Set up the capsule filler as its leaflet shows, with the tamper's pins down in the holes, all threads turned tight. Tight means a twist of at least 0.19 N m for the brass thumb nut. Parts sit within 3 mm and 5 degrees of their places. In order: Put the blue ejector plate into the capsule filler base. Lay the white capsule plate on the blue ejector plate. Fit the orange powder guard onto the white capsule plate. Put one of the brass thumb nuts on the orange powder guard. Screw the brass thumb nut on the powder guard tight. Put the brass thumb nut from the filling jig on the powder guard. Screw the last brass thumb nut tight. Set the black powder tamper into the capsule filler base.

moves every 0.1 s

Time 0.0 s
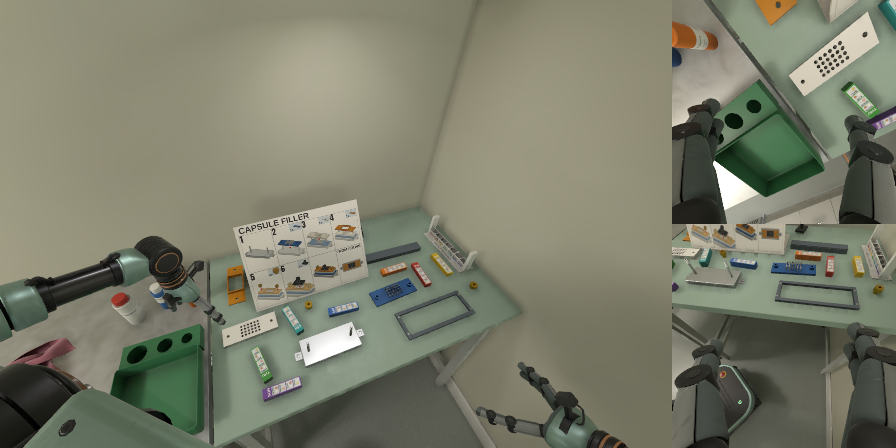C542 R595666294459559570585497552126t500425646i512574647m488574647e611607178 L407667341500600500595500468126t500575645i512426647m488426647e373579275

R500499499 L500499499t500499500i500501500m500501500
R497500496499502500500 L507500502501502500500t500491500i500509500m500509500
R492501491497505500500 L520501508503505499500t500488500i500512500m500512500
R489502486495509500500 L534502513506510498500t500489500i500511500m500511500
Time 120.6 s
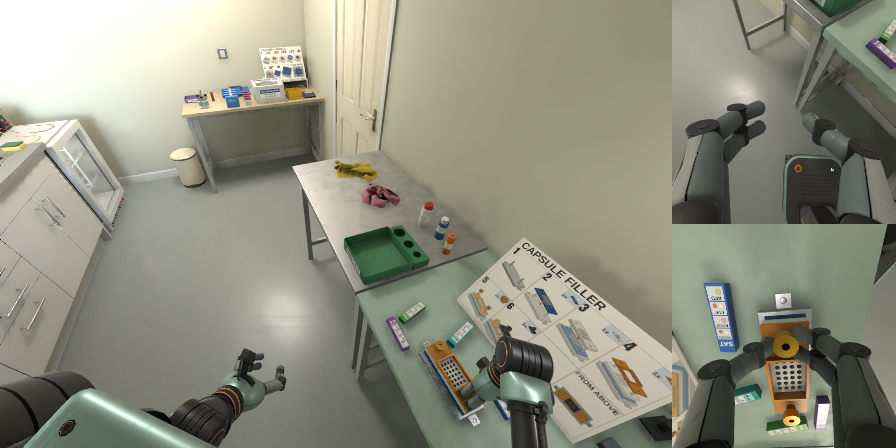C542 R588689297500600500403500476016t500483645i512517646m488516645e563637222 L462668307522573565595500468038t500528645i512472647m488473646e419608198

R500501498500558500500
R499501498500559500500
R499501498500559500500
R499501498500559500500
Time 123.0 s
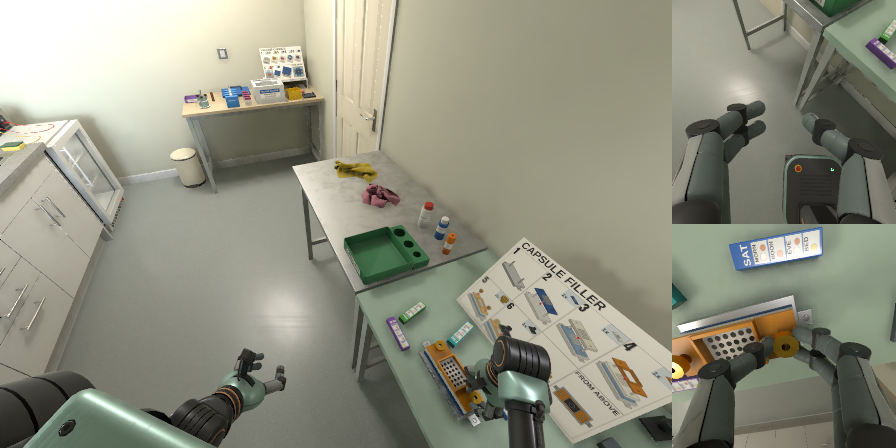C542 R587689297500600500507500400016t500483645i512517646m488516645e562637222 L462668307522573565595500468038t500528645i512472647m488473646e419608198

R500501500500525500500
hold
hold
R499500499t500513495i500489496m500490497
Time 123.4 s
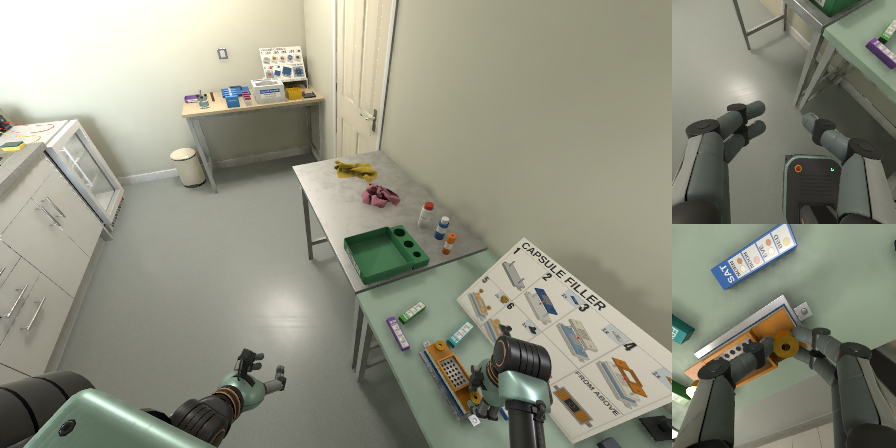C542 R587689297500600500486500401016t500483645i512517646m488516645e562637223 L462668307522573565595500468038t500528645i512472647m488473646e419608198

R499499499500497500500t500505499i500496499m500497499
R499499499500492500500t500499500i500501500m500501500
R499499499500484500500t500498500i500502500m500502500
R499499499500468500500t500498500i500502500m500503500
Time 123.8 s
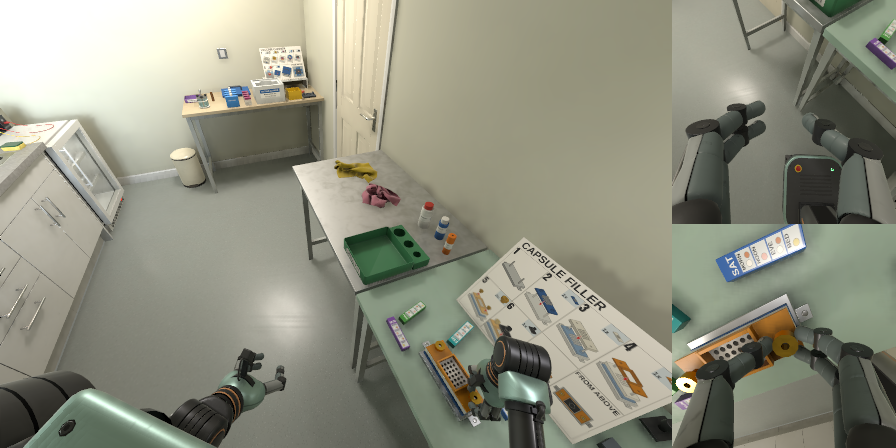C542 R587689297500600500503500400021t500480646i512519646m488517646e562637222 L462668307522573565595500468038t500528645i512472647m488473646e419608198

R500499499500452500500
R500499499500444500500
R500500499500442500500i500499500
R499500499500441500500t500500499
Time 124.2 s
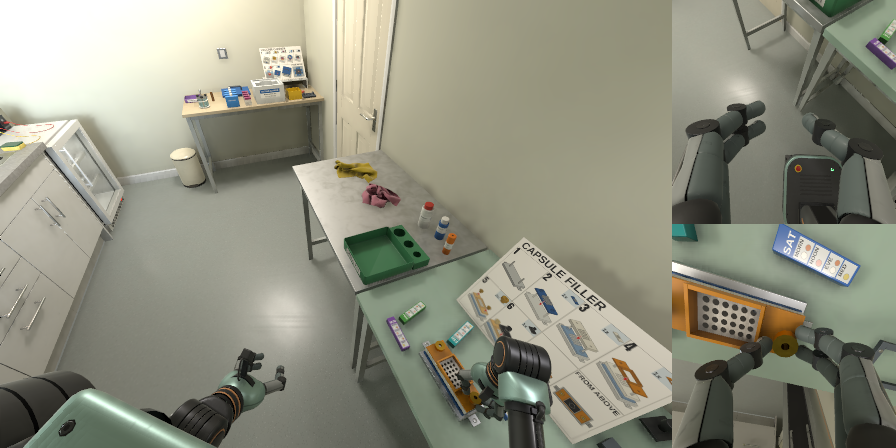C542 R587689297500600500573500431023t500480646i512520646m488519646e562637222 L462668307522573565595500468038t500528645i512472647m488473646e419608198

R499499499500442500500t500499499i500500499
R500499499500442500500t500498500i500501500m500501500
R500499499500442500500
R500500499500441500500i500501501
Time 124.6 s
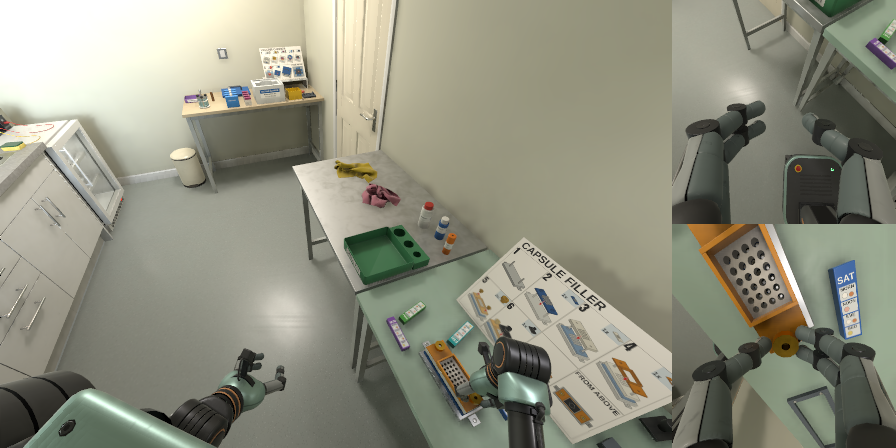C542 R587689297500600500600500506025t500478645i512520646m488520646e562637222 L462668307522573565595500468038t500528645i512472647m488473646e419608198

R500499499500442500500
R500499499500441500500m500501500
R501499499500441500500m500501501
R501500499500441500500i500501500
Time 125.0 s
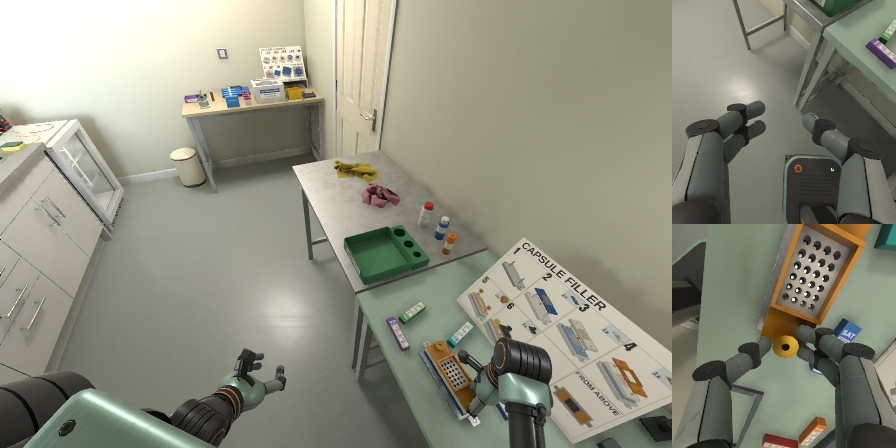C542 R587689296500600500563500578026t500478645i512521646m488521646e562637221 L462668307522573565595500468038t500528645i512472647m488473646e419608198

R500500500500442500500
R500500500500442500500
R500499500500441500500
R501499499500443500500
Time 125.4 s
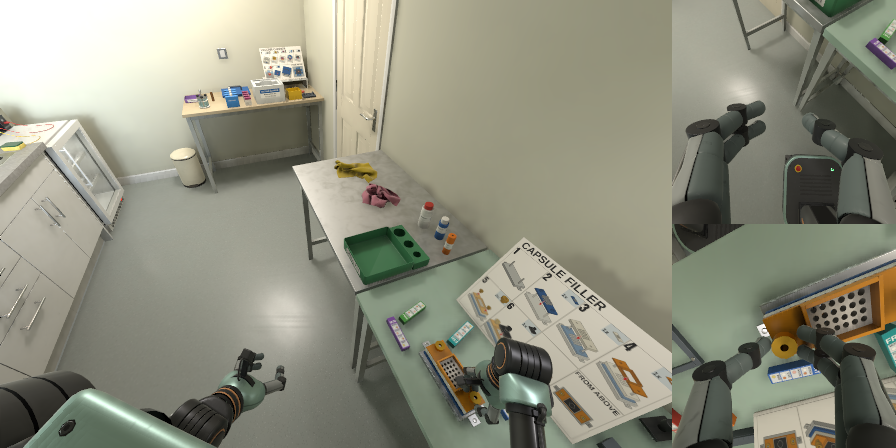C542 R587689296500600500486500599026t500478645i512522647m488521647e562637221 L462668307522573565595500468038t500528645i512472647m488473646e419608198

R500499499500441500500
R500499499500441500500
R500499500500441500500
R501499500500441500500
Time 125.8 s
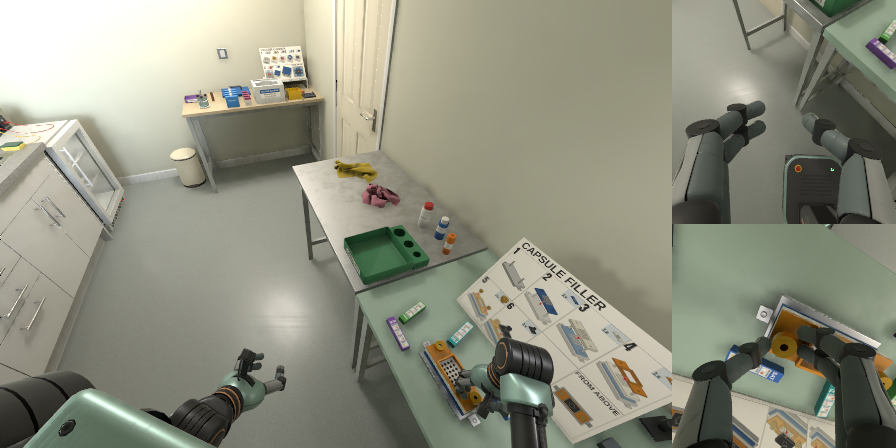C542 R587689297500600500418500557026t500478645i512522647m488521647e562637221 L462668307522573565595500468038t500528645i512472647m488473646e419608198

R500500500500441499500
R500500500500441499500
R500500500500441500500
R500499500500442500500
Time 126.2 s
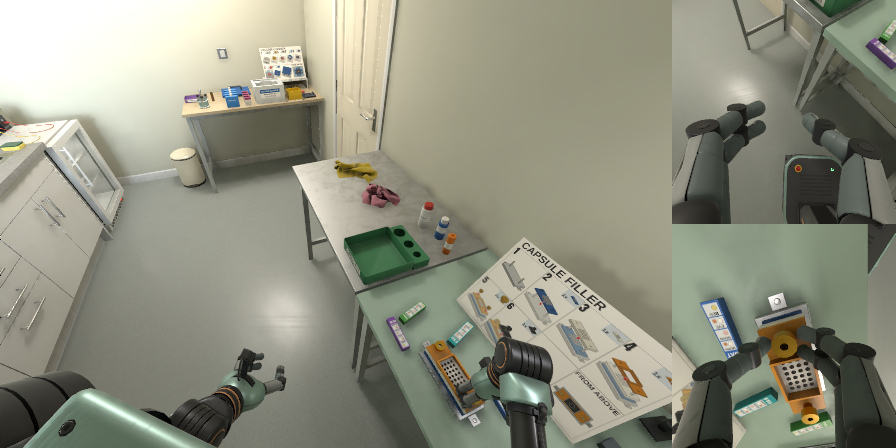C542 R587689297500600500402500478027t500478645i512522647m488521647e562637222 L462668307522573565595500468038t500528645i512472647m488473646e419608198

R500499500500441500500
R499499500500441500500
R499499500500445500500
R500499500500465500500
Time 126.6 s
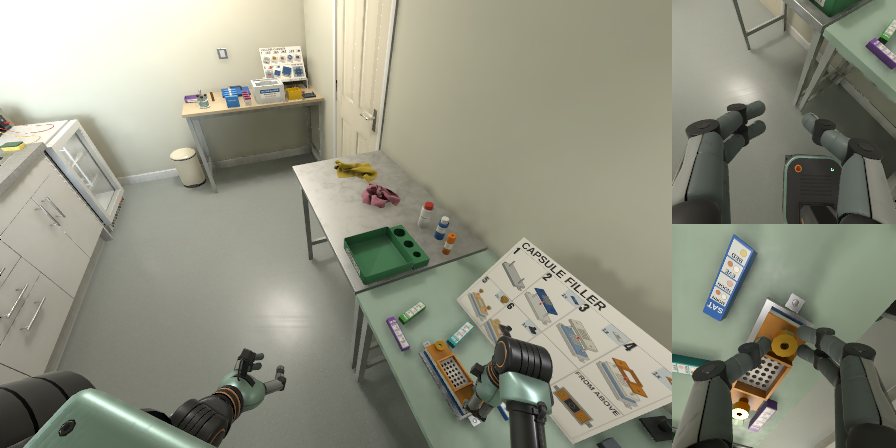C542 R587689297500600500446500416027t500478645i512522647m488521647e562637222 L462668307522573565595500468038t500528645i512472647m488473646e419608198

R500499500500485500500
R500500499
hold
Rt500504500i500496500m500495500
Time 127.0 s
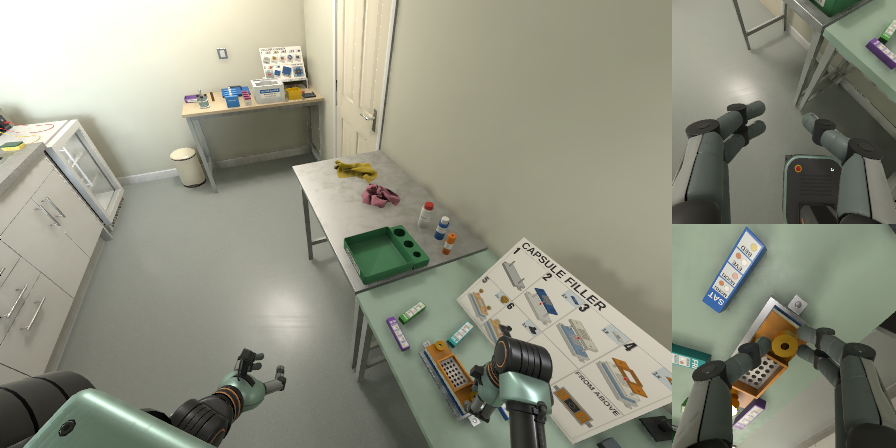C542 R587689297500600500451500413026t500478645i512522647m488521647e562637222 L462668307522573565595500468038t500528645i512472647m488473646e419608198

R500499500500502500500t500505500i500495500
R501499500500503500500t500505500m500494500
R501499499500507500500t500499500i500495500m500494500
R501499499500514500500t500504499i500497499m500497499
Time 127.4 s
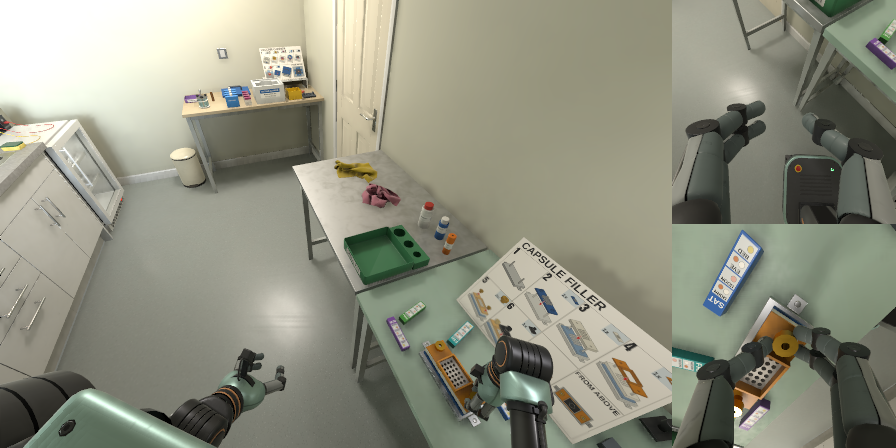C542 R587689297500600500445499417020t500480646i512517647m488517648e563637222 L462668307522573565595500468038t500528645i512472647m488473646e419608198

R501499499500531499500t500511495i500493497m500492496
R501499499500548499500t500516494i500491496m500490495
R500499499501557500500m500489496
R500499498501559500500i500491497m500489496
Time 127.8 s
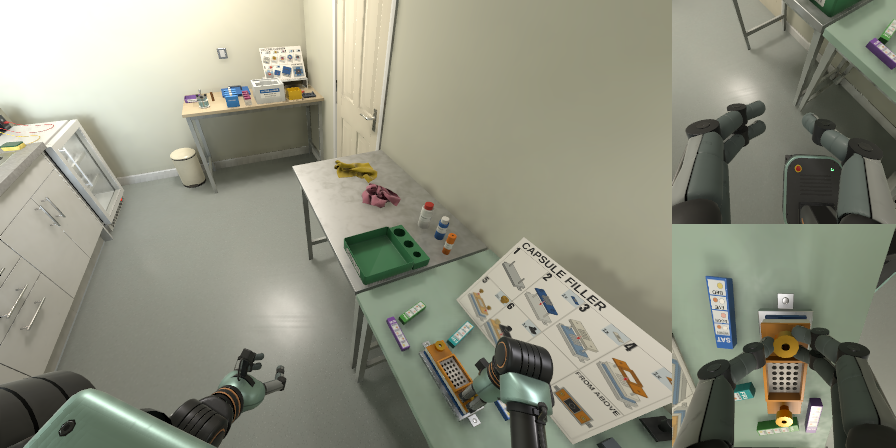C542 R588689297500600500405500468016t500483645i512516646m488516646e562637221 L462668307522573565595500468038t500528645i512472647m488473646e418608198

R500498498500559500500m500488496
R500499498500559500500t500514495i500490497
R499499498500559500500t500515494i500489496m500487495
R499499498500559500500
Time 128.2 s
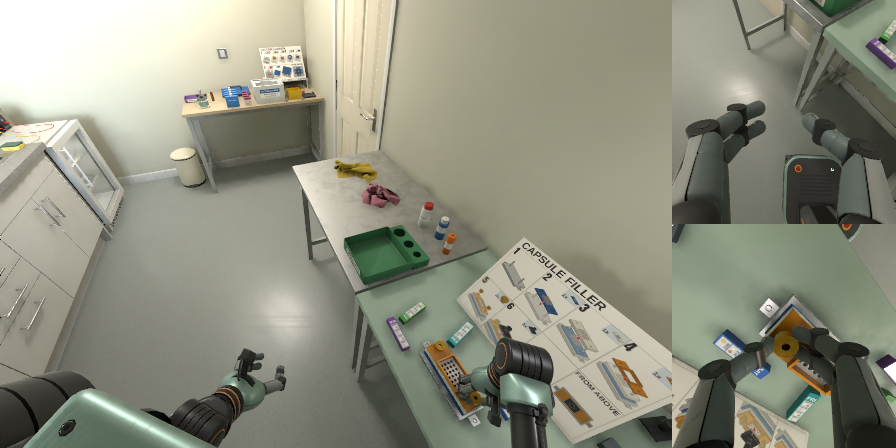C542 R588689296501600500413501549016t500483645i512516646m488516646e562637221 L462668307522573565595500468038t500528645i512472647m488473646e419608198

R499499498500558500500t500516493
R499499498500558500500i500488496m500486495
R499499499500558500500t500517492m500485494
R499499499500559500500i500487495
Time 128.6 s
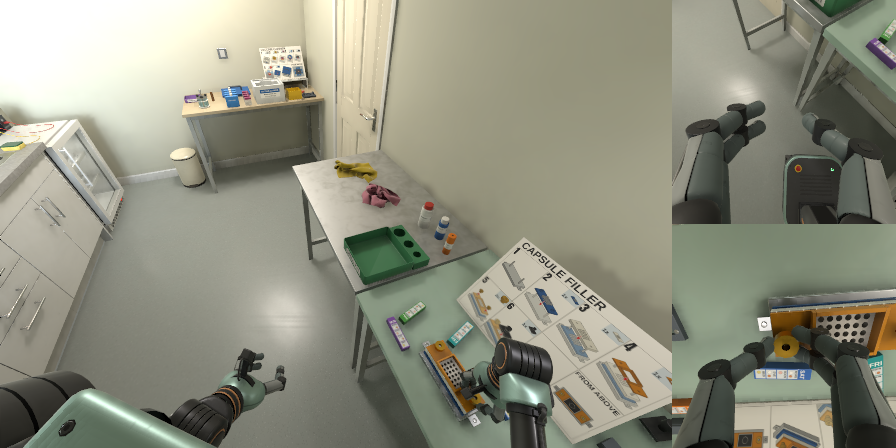C542 R587689296500600499476501597015t500484645i512516646m488516646e562637221 L462668307522573565595500468038t500528645i512472647m488473646e419608198

R498499499501559500500
R498499499501559500500t500517492
R499499499500559500500
R499499500500558501500
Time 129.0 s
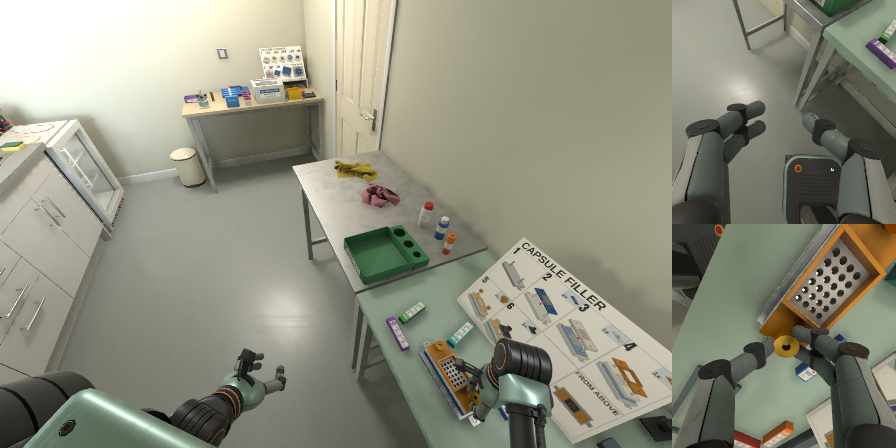C542 R587689296500600500556500583015t500484645i512516646m488516646e562637221 L462668307522573565595500468038t500528645i512472647m488473646e418608198

R499499500500559500500
R499498500500559500500
R499498500500558500500
R499499500500558500500
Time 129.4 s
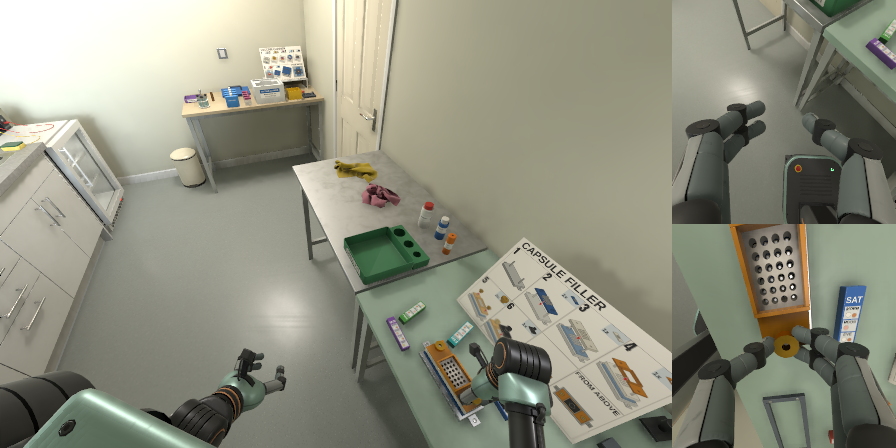C542 R587689296500600500599500515015t500484645i512516646m488516646e562637221 L462668307522573565595500468038t500528645i512472647m488473646e418608198

R499499500500560500500
R500499500500559500500
R500499500500558500500
R500499500500558500500
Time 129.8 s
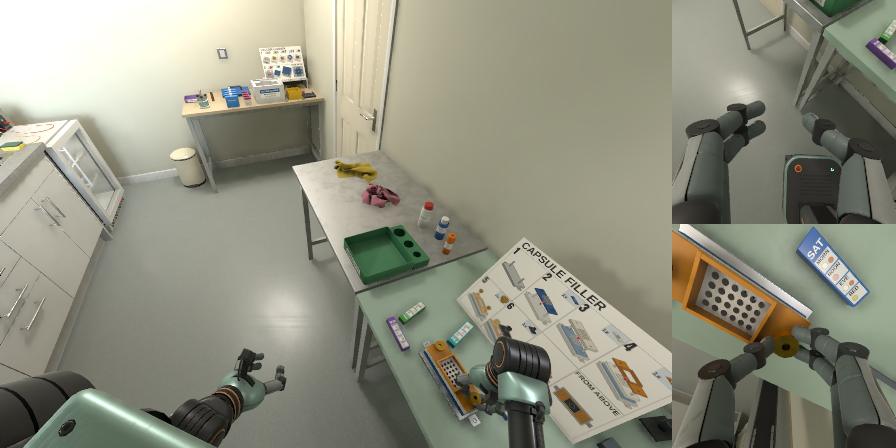C542 R587689297500600500578500437015t500484645i512516646m488516646e562637222 L462668307522573565595500468038t500528645i512472647m488473646e418608198

R500499500500559500500
R500499500501559500500
R501499499501559500500
R500499499500554500500
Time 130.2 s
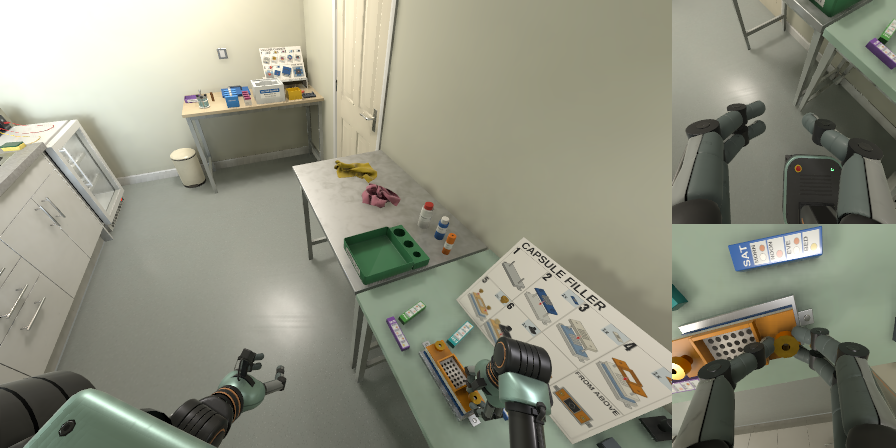C542 R587689297500600501506501400015t500483645i512516646m488516646e562637222 L462668307522573565595500468038t500528645i512472647m488473646e418608198

R500499499500535500500
R500498499500514500500
hold
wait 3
R499498499
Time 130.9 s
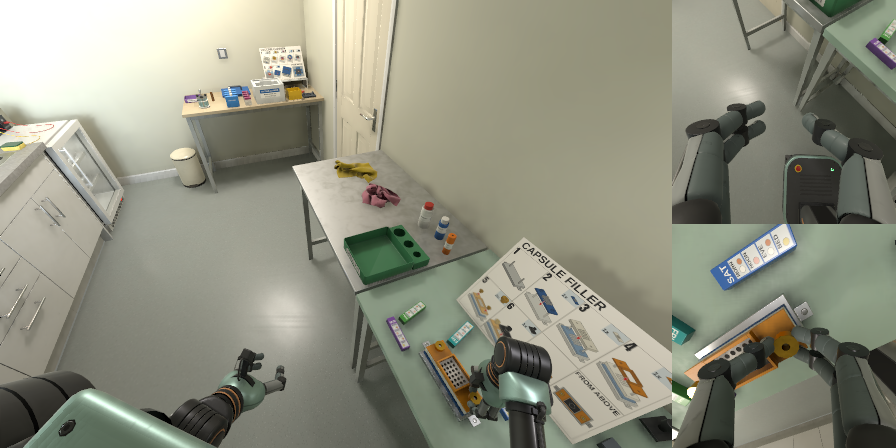C542 R587689297500600500485500401015t500483645i512516646m488516646e562637222 L462668307522573565595500468038t500528645i512472647m488473646e418608198

R499497499
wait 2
R499497499500499500500t500509497i500493498m500492498
R499497498500497500500t500499500i500499500m500499500
R499498498500492500500t500499500i500501500m500501500
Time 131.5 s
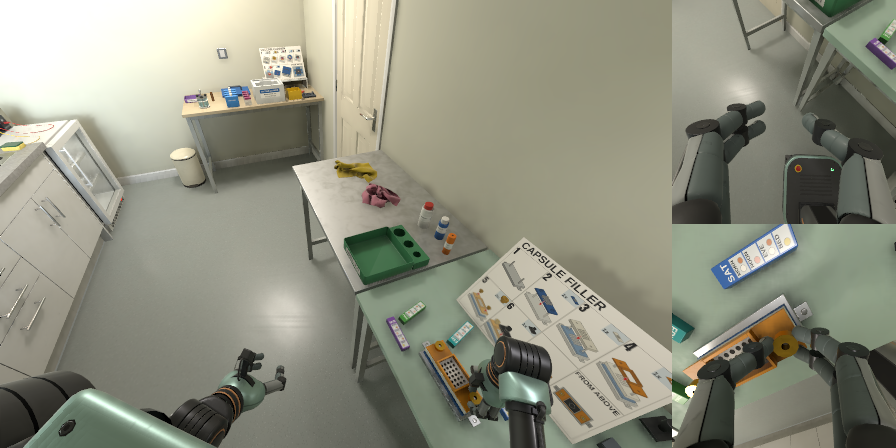C542 R587689297500600500488500401018t500481645i512516646m488516647e562637222 L462668307522573565595500468038t500528645i512472647m488473646e418608198

R499498499500484500500t500498500i500503500m500503500
R499498499500467500500t500498499i500503499m500504499
R499499499500452500500
R499500499500443500500
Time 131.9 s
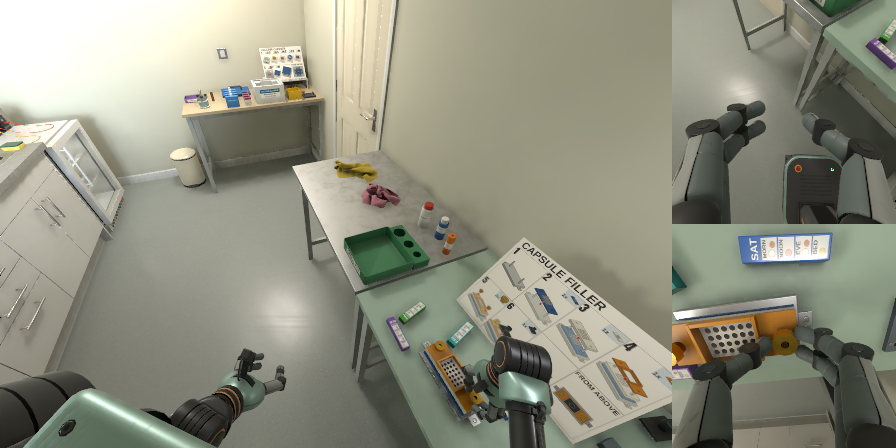C542 R587688297500600500539500408024t500479645i512519646m488520646e562637222 L462668307522573565595500468038t500528645i512472647m488473646e419608198

R500500499500441500500i500501500m500501500
R500499499500442500500
R500499499500443500500
R499499499500442500500t500499501i500501501m500501501
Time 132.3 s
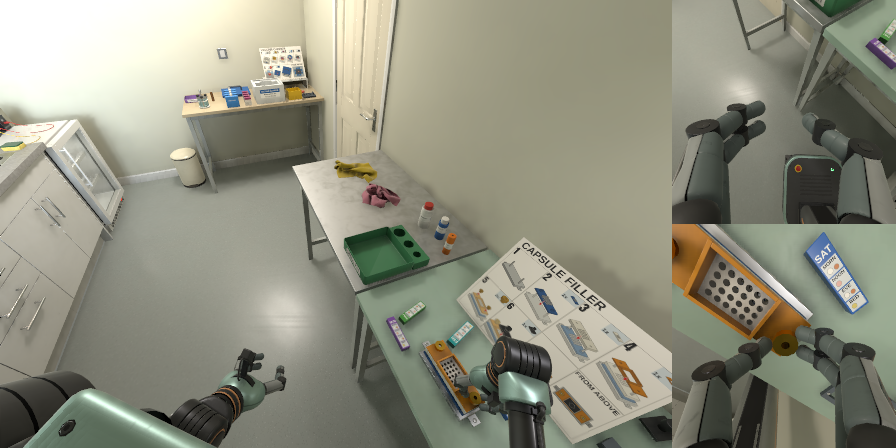C542 R587688297500600500594500465024t500479645i512520646m488520646e562637222 L462668307522573565595500468038t500528645i512472647m488473646e419608198

R500500499500442500500
R500500499500441500500
R500499499500441500500
R500499499500441500500
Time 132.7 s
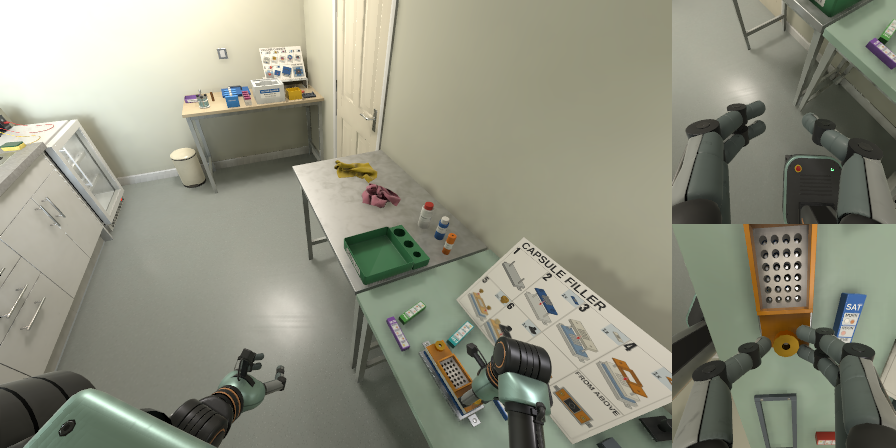C542 R587688296500600500589500546026t500478645i512521647m488521647e562637222 L462668307522573565595500468038t500528645i512472647m488473646e419608198

R500499499500441500500
R501500499500442500500
R501499499500441500500
R501499499500441500500
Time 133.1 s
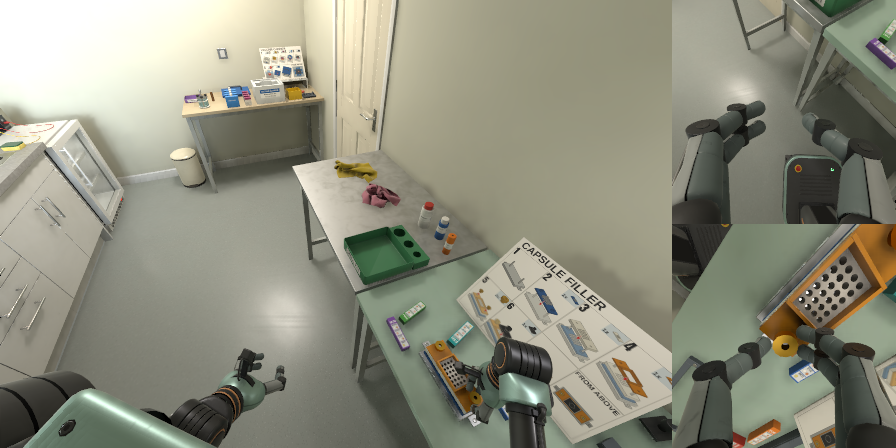C542 R587688296500600500526500596026t500478645i512521647m488521647e562637221 L462668307522573565595500468038t500528645i512472647m488473646e419608198

R500499499500442500500
R500500500500442500500
R500500500500441500500
R500499500500442500500
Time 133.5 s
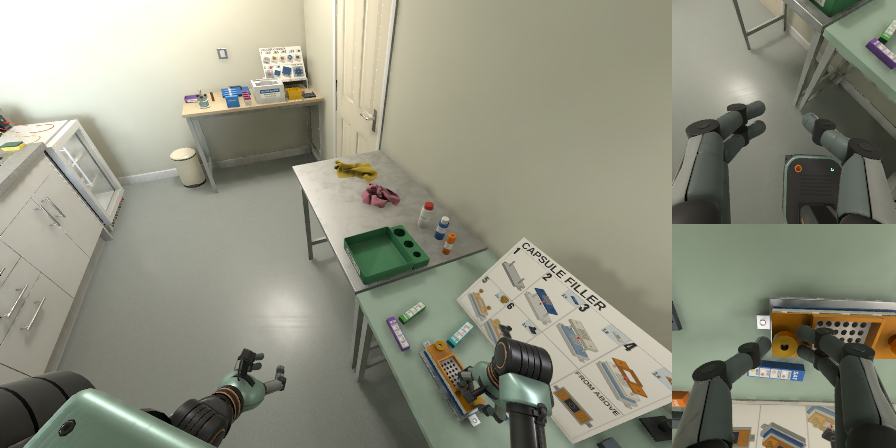C542 R587689296500600500448500585026t500478645i512521647m488521647e562637221 L462668307522573565595500468038t500528645i512472647m488473646e419608198

R500499500500441500500
R500499500500441500500
R500499500500441500500
R500499500500442500500
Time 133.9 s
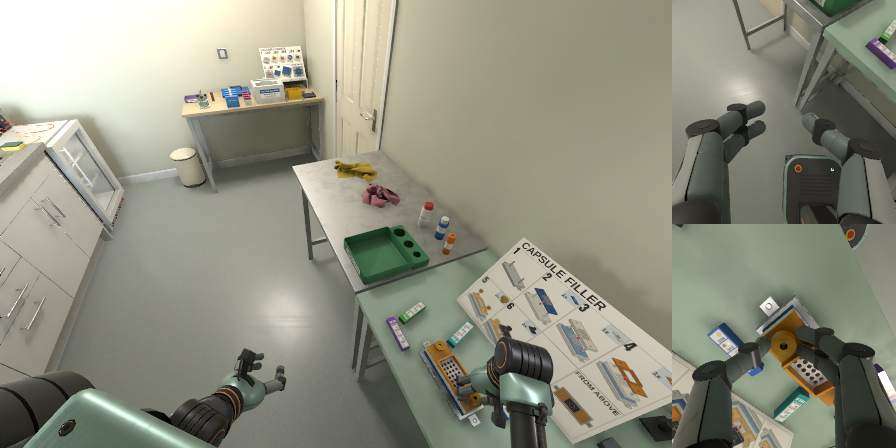C542 R587688297500600500402500519027t500478646i512521647m488521647e562637222 L462668307522573565595500468038t500528645i512472647m488473646e419608198

R500500500500442500500
R500500500500441499500
R500499500500441499500
R499499499500442500500
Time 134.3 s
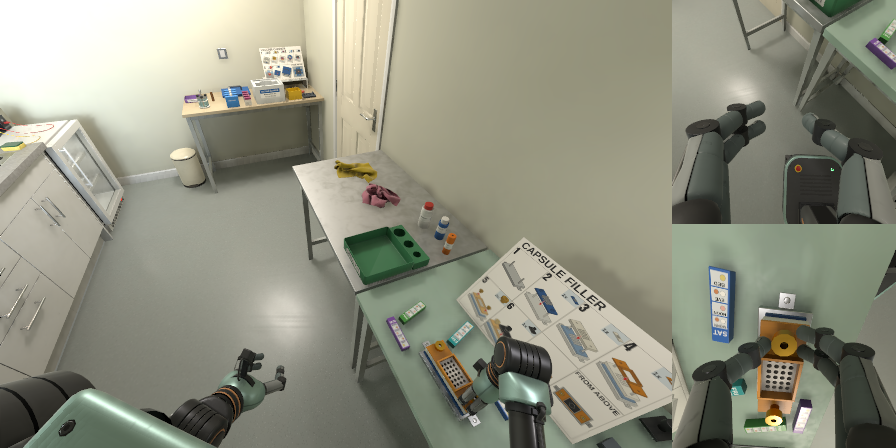C542 R587688297500600500419500441027t500478646i512521647m488521647e562637222 L462668307522573565595500468038t500528645i512472647m488473646e419608198

R500499499500446500500
R500499500500464500500
R500499500500486500500
hold
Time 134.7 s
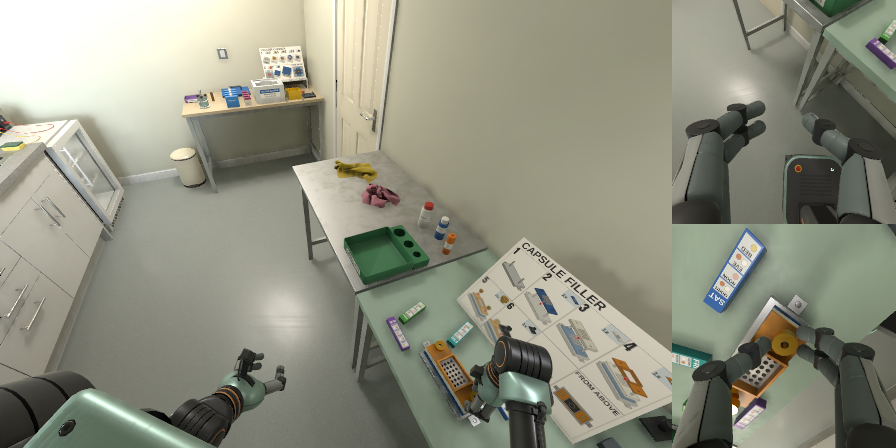C542 R587688297500600500451500413027t500478646i512521647m488521647e562637222 L462668307522573565595500468038t500528645i512472647m488473646e419608198

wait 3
R500500499
R500501500
hold
hold
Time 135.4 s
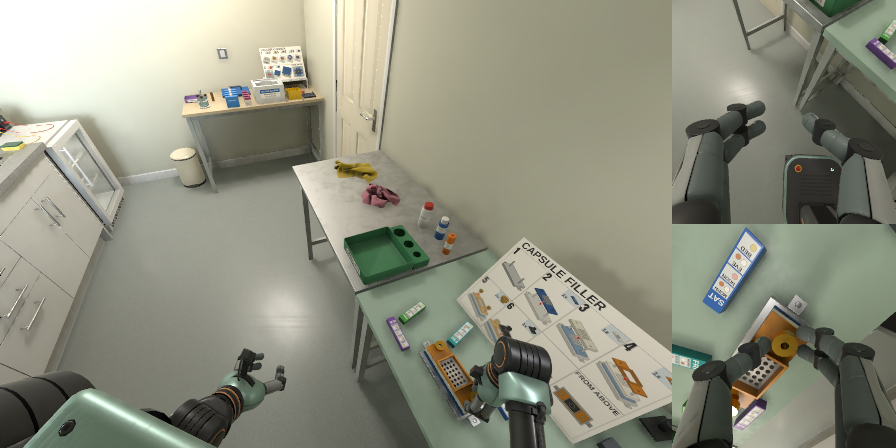C542 R587689297500600500451500413027t500478646i512521647m488521647e562637222 L462668307522573565595500468038t500528645i512472647m488473646e419608198

R500499499
hold
Rt500505500i500495500m500494500
R501499500500501500500
R501499500500505500500t500505500i500495500m500494500
R501499500500510500500t500499500i500499500
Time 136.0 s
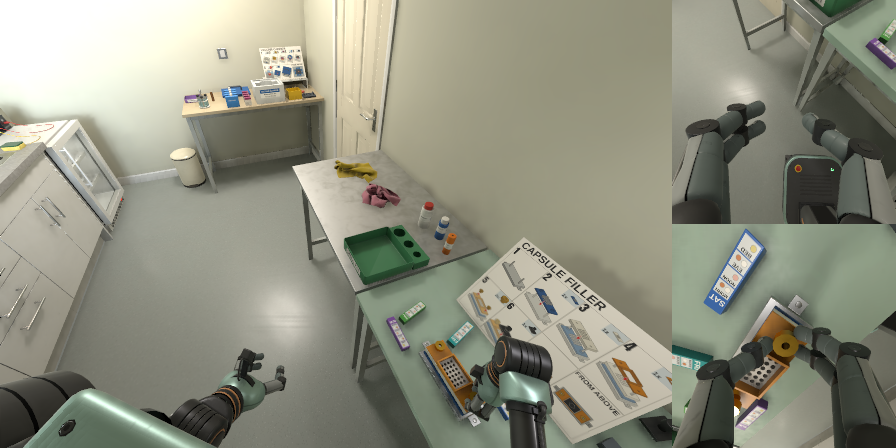C542 R587689297500600500448500414020t500481646i512518647m488518647e562637222 L462668307522573565595500468038t500528645i512472647m488473646e419608198

R500499499500522500500t500507497i500494498m500493497
R501499499500540500500t500515494i500489496m500488495
R501500499501554500500t500521491i500485494m500484493
R501499499501557500500
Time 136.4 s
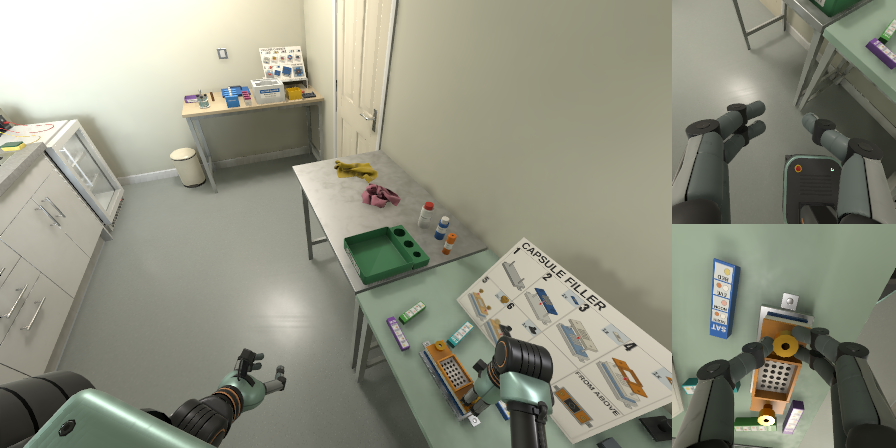C542 R588689297500600500414500450017t500482645i512516646m488517647e563637222 L462668307522573565595500468038t500528645i512472647m488473646e419608198

R500499498500558500500m500484494
R500499498500558500500
R500499499500559500500
R500499498500559500500
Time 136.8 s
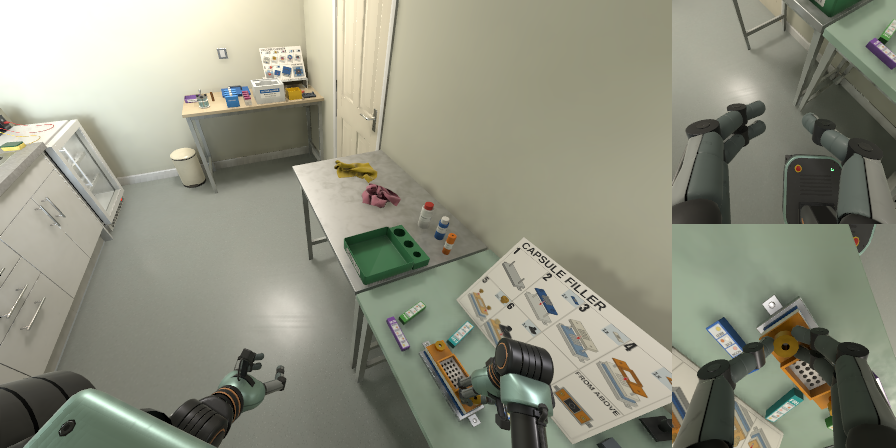C542 R588689296500600500404500529017t500482645i512516646m488517647e563637221 L462668307522573565595500468038t500528645i512472647m488473646e419608198

R499499498500559500500
R499499498500559500500
R499499499500559500500
R499499499500558500500
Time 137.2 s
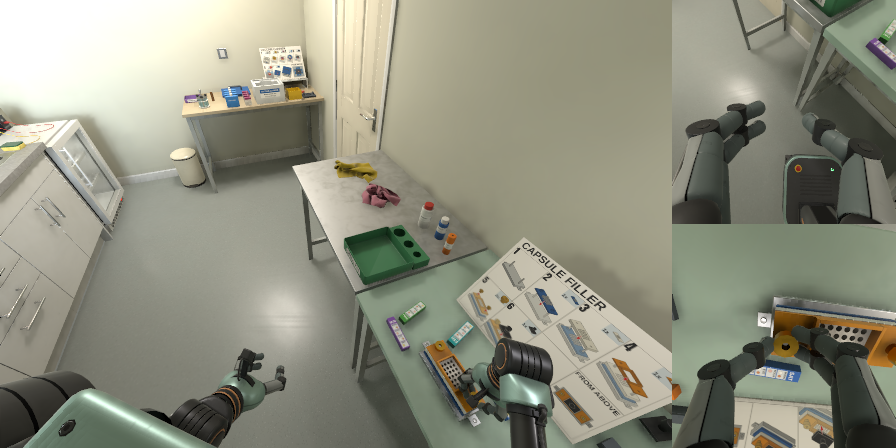C542 R587689296500600500457500590017t500483645i512516646m488517647e562637221 L462668307522573565595500468038t500528645i512472647m488473646e419608198

R499499499500558500500
R499499499500558500500
R499499499500559500500
R499499499501559500500
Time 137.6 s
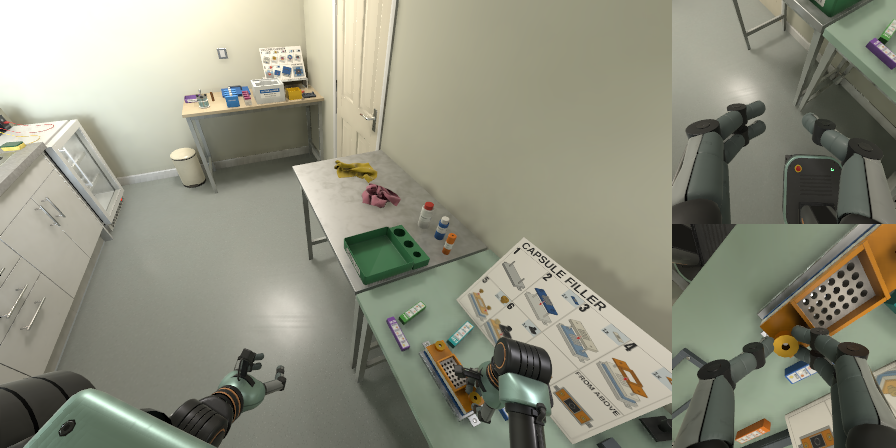C542 R587689296500600499537501593017t500483645i512516646m488517647e562637221 L462668307522573565595500468038t500528645i512472647m488473646e419608198

R499499500501560500500
R499499500500558500500
R499499500500558501500
R499499500500559500500
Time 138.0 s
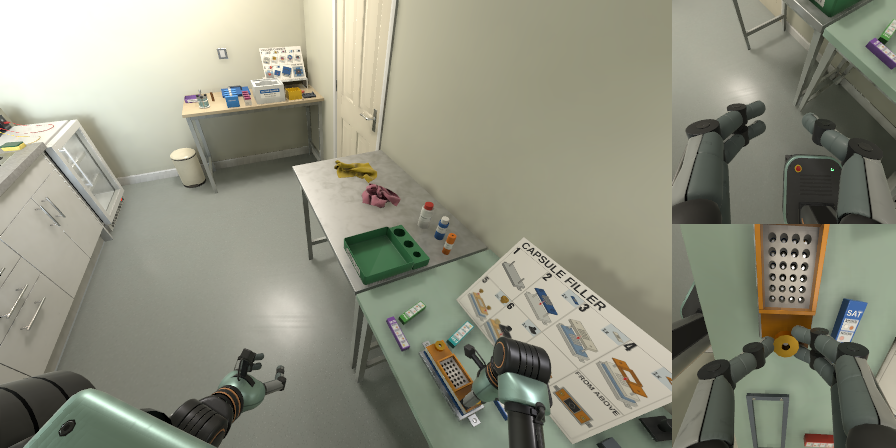C542 R587689296500600500594500535017t500483645i512516646m488517647e562637222 L462668307522573565595500468038t500528645i512472647m488473646e418608198

R499499500500558500500m500483493
R499499500500560500500
R500499500500559500500
R500499500500559500500
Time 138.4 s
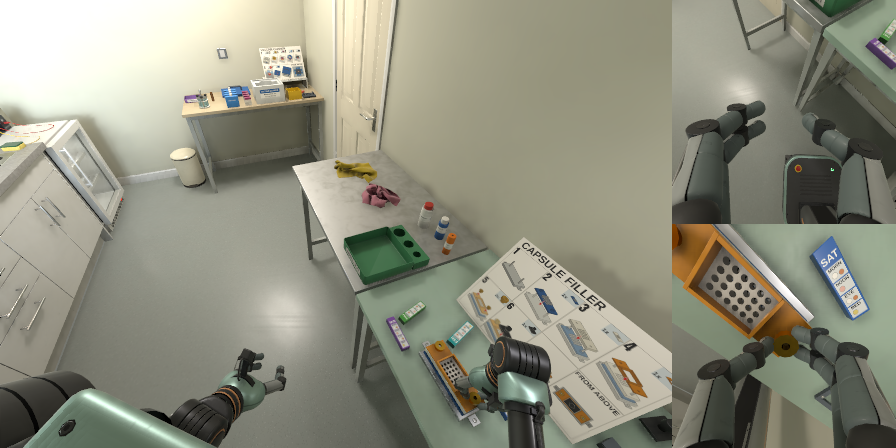C542 R587689297500600500589500454017t500483645i512516646m488517647e562637222 L462668307522573565595500468038t500528645i512472647m488473646e418608198

R500499500501558500500
R500499500501559500500
R500499500500558500500
R500499500500558500500
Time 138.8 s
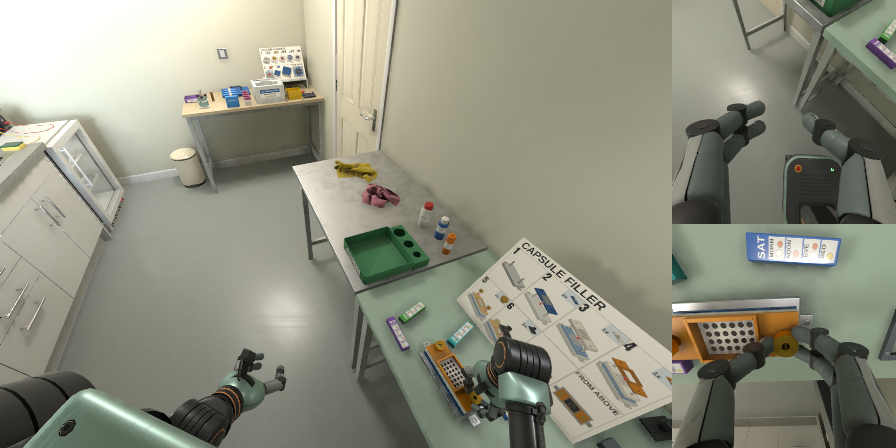C542 R587689297500600500527500404017t500483645i512516646m488517647e562637222 L462668307522573565595500468038t500528645i512472647m488473646e418608198

R500499500500546500500
R500499499500525500500
hold
hold
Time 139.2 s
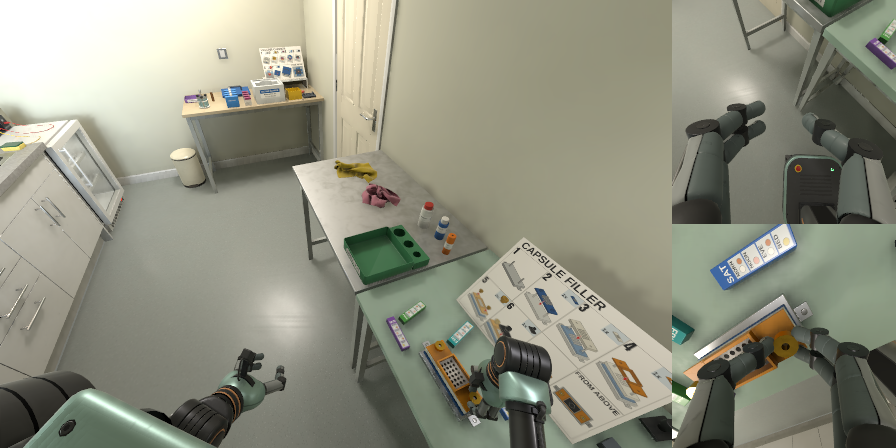C542 R587689297500600500485500401017t500483645i512516646m488517647e562637222 L462668307522573565595500468038t500528645i512472647m488473646e418608198

R499499499500499500500t500514494i500490496m500487495
R499499499500497500500t500505499i500497499m500495499
R499499498501492500500t500499500i500501500m500501500
R499499499501484500500t500498500i500502500m500502500
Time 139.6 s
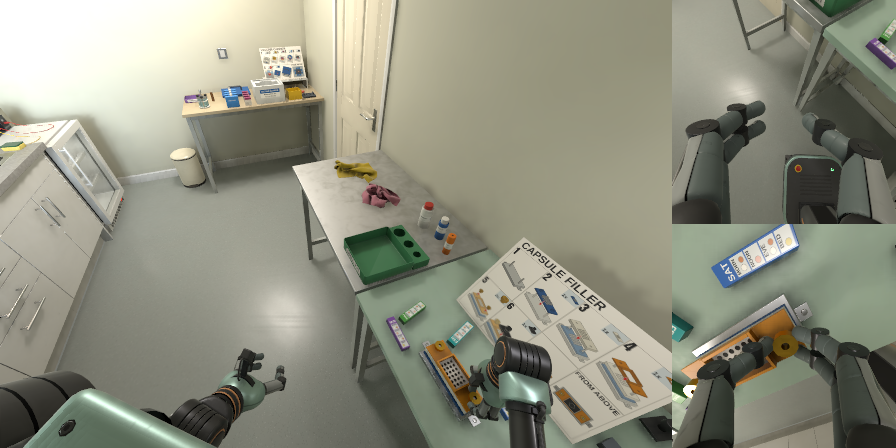C542 R587689297500600500490500400019t500481646i512517646m488517647e562637222 L462668307522573565595500468038t500528645i512472647m488473646e418608198

R499499499500467500500t500497500i500503500m500503500
R499499499500452500500i500503500m500503500
R500499499500444500500
R500500499500441500500
